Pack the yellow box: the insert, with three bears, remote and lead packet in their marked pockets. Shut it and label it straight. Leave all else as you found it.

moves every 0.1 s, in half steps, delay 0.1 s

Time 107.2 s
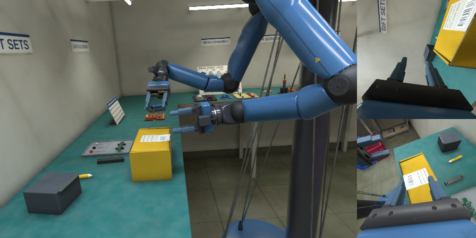C516 R470556494486564425402500518060e555540540 L488557446400509496509600500050e591523389

hold
hold
hold
R510516485500500500492
R525534467
R535550452
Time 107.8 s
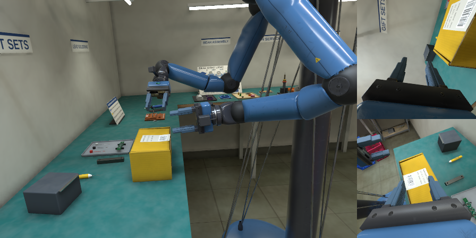C516 R471558493487564425402500518060e556541539 L487557446400509496509600500050e591523389

R541560446
R531560451500500502492
R518554462
R507546473498500500492
R500542482
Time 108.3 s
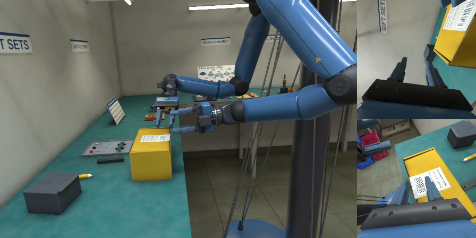C516 R479573480486564425402499517044e565544536 L488557446400509496509600501050e591523389

R499532490500500500492
R500522496
R494510499500500500492
R486504501
R484506500502500500492
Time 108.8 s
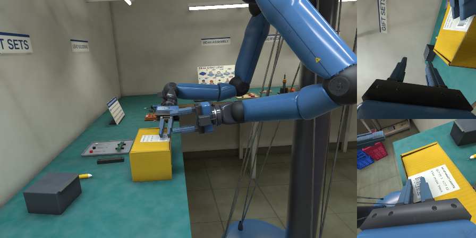C516 R478580477486564424401499517020e565544536 L488557446400509496509600500050e591523389

R484506500
R490506501500500498495
hold
R500506500502500498497
hold
